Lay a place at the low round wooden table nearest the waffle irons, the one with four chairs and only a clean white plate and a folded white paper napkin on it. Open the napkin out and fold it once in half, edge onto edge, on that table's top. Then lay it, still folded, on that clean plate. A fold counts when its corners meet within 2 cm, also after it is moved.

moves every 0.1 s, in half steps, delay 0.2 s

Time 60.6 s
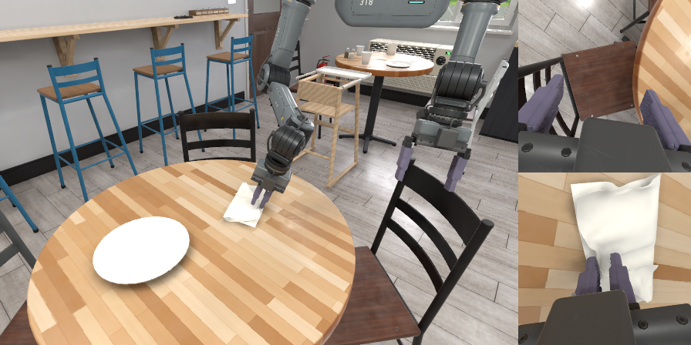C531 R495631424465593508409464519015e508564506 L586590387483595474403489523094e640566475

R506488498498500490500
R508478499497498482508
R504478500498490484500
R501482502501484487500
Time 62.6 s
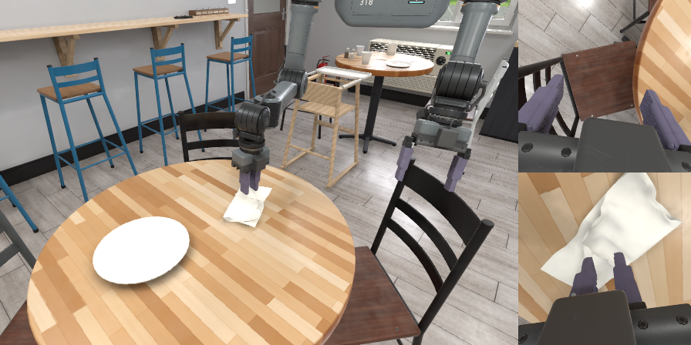C531 R488623430494600500431496428023e525569514 L586590387483595474403489523094e640566475

R491504510500468496500
R491504510501468497500
R490506508501468497500
R490506508501470497500
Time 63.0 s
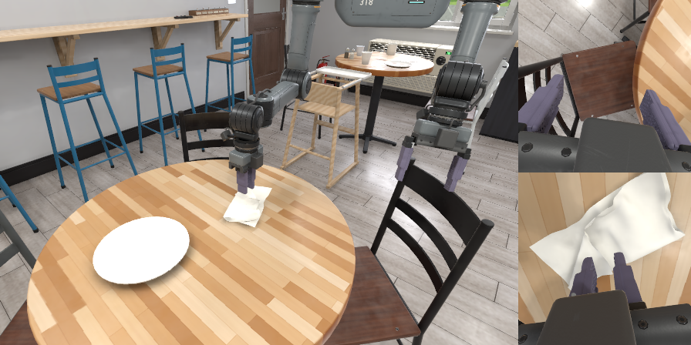C531 R486624432497600499451498413023e528569514 L586590387483595474403489523094e640566475

R492506507501472497500
R492506507501474497500
R492506507501476497500
R494506507501480497500
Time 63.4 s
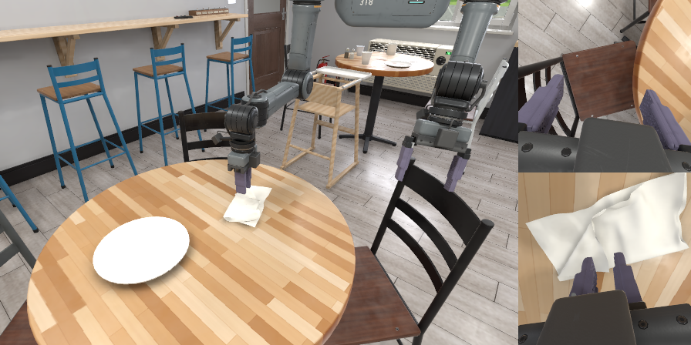C531 R484625434499600500468500405023e529569513 L586590387483595474403489523094e640566475

R497504503500488500500
hold
R500500500500500500500
hold
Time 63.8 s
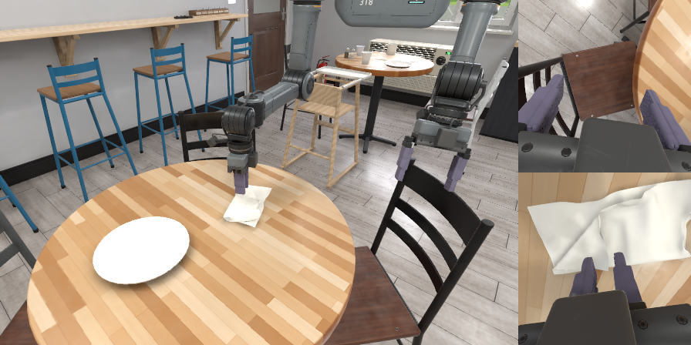C531 R484626435500600500478500403023e529569512 L586590387483595474403489523094e640566475

R500506500498500501494
R500528500494500502500
R500546500492500501500
R500536500
R500516500
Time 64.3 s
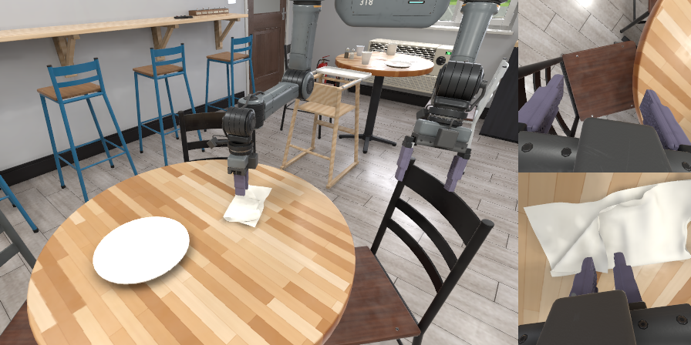C531 R484630434499600497478497403017e529569514 L586590387483595474403489523094e640566475

R500506500
R500504500
hold
hold
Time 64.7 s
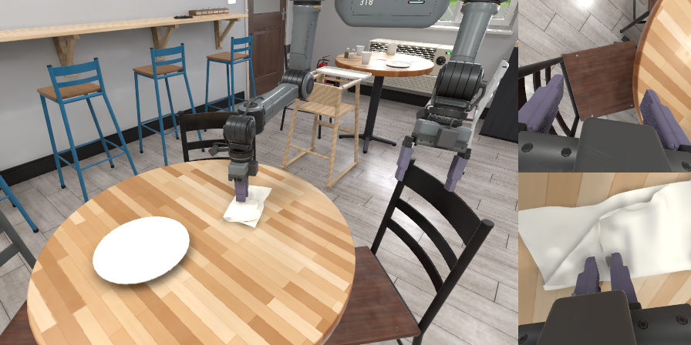C531 R484634434500600496478496403018e529569514 L586590387483595474403489523094e640566475

R500504500500500500491
R500504500500500500491
R501502502500500500482
hold
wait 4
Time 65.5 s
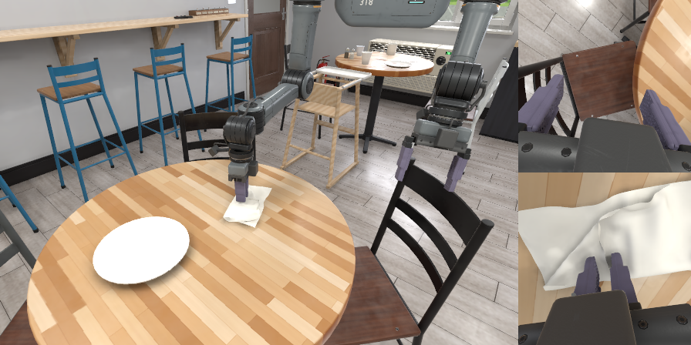C531 R484634435500600496478496403004e529569514 L586590387483595474403489523094e640566475

hold
hold
R502494499498508501500
R502486499496516501500
R503482501496522501500
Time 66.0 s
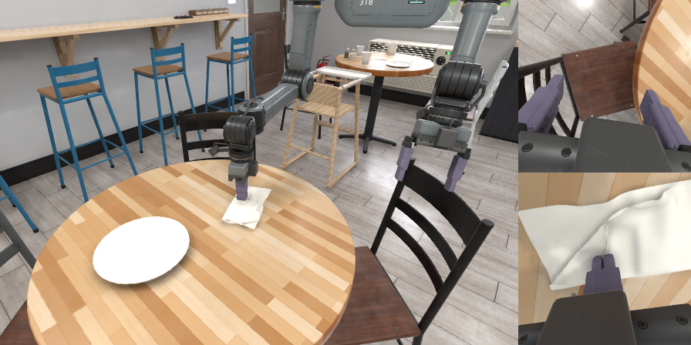C531 R484634435499600496477496403001e529569514 L586590387483595474403489523094e640566475

R505482502496524501500
R505482502494526502500
R508484503494528502500
R509486505494530502500
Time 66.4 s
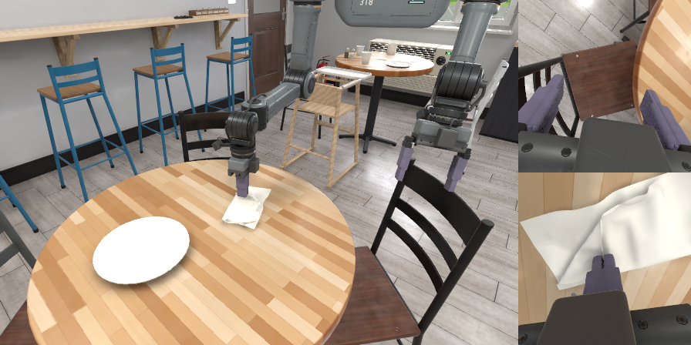C531 R485629435497600493459492409001e531569517 L586590387483595474403489523094e640566475

R510486504495532504500
R510488504495532504500
R512490504495534504500
R513492506495536504500
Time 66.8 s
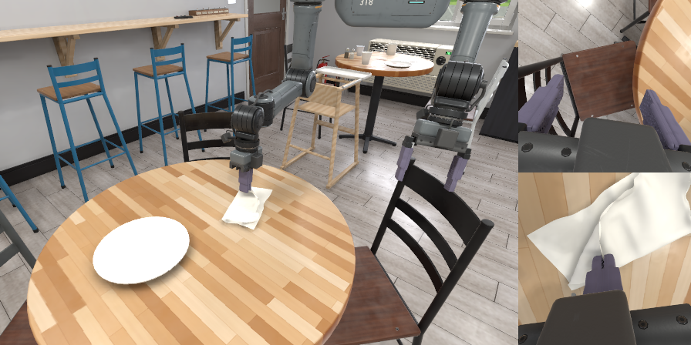C531 R487626436492599490439487422001e532570522 L586590387483595474403489523094e640566475

R514492507496536506500
R514494507496536506500
R516496507496538506500
R516498507496538506500
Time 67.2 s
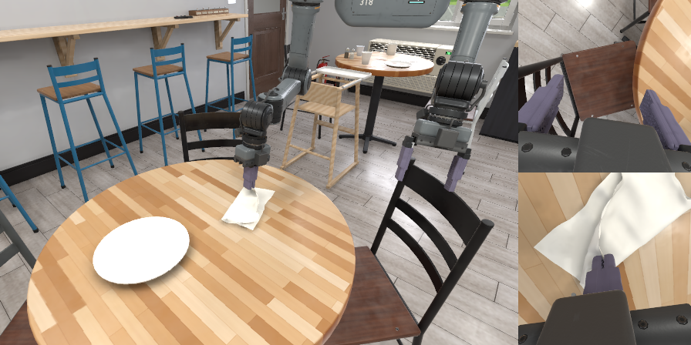C531 R490625437485598490421482442001e527569529 L586590387483595474403489523094e640566475

R516498507496538506500
R516500507497536508500
R516502507499536507500
R516504507499536507500
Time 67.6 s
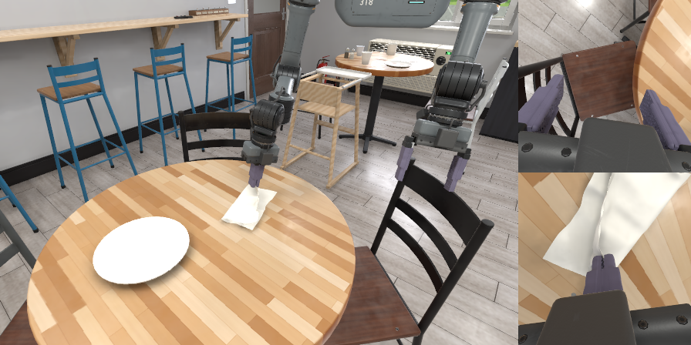C531 R493624439479597491409477464001e517567532 L586590387483595474403489523094e640566475

R517506504499536507500
R515510505499534509500
R513510506499532509500
R511512506501530508500e466490464
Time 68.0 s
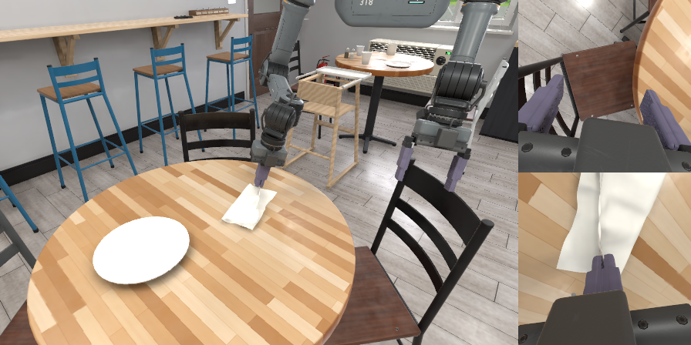C531 R497626440470595498405470493001e506565529 L586590387483595474403489523094e640566475

R513512506501528508500e473492459
R512514504501524508500
R510516504502522510500
R508520503503516512500
